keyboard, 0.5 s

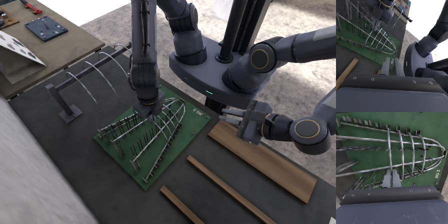R -69 575 382, 0 100 0, 66 0 75, 4. L 174 474 330, -60 51 62, 43 -45 78, 13. Base. Camera 684, -1 81 59, 100 1 0

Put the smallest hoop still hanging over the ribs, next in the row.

R> r6 z11
